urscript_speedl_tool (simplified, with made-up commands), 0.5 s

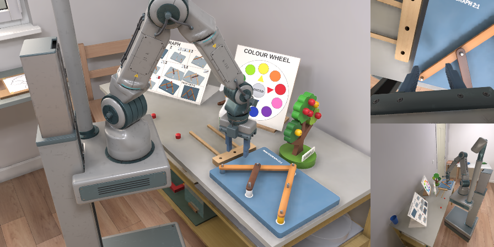R 145 752 1062, 2 100 3, 81 0 -58, 52. Camera 852, -2 52 86, 100 4 0

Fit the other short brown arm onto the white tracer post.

speedl(in_tool([0.092, -0.184, -0.028, -0.04, 0.04, 0.66]), a=5)
rq_move(135)
